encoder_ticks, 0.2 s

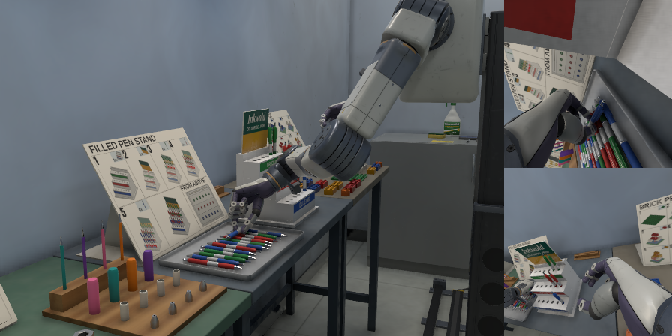R joints 14 97 -56 129 -119 -6 -104, 390 -250 1072, 5 82 -57, 99 -11 -8, 30, tips 15 24 124, 24 69 126, 7 69 125, -10 40 66, -22 39 60. L joints 23 35 -63 99 -16 -88 48, 482 267 850, 1 64 -77, -100 1 0, 1, tips 15 -35 125, 16 -57 125, 6 -44 69, -10 -41 60, -21 -40 55. Torso joints 845. Base. Camera -65 1373 1221, 41 -89 -17, -91 -42 -1
2213,3152,1409,3516,695,1980,869,30,15,24,124,24,69,126,7,69,125,-10,40,66,-22,39,60,2308,2448,1326,3173,1871,1051,2589,1,15,-35,125,16,-57,125,6,-44,69,-10,-41,60,-21,-40,55,845,0,0,2048

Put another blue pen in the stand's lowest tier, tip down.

2215,3153,1406,3516,697,1978,866,31,15,23,125,24,69,125,7,69,125,-10,40,66,-21,39,60,2298,2467,1352,3255,1895,1018,2616,0,16,-39,124,16,-53,124,6,-44,69,-10,-41,62,-21,-40,56,845,0,0,2048
